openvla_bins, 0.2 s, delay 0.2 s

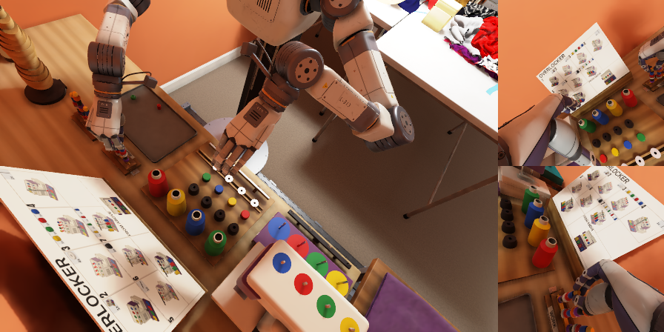R -369 -67 722, -22 48 85, -4 86 -50, 4, tips 15 37 125, 24 57 126, 6 55 126, -10 42 57, -22 41 52. L -31 -39 578, -22 48 85, 65 -57 50, 96, tips 15 12 123, 21 -106 124, 4 -106 125, -13 -107 122, -28 -104 102. Base. Camera 1550, 22 -48 -85

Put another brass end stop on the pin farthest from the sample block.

128 128 128 128 128 128 0 128 128 128 128 128 128 128 128 128 128 128 128 128 128 128 128 128 128 128 128 128 255 128 128 128 128 128 128 128 128 128 128 128 128 128 128 128 128 128 128
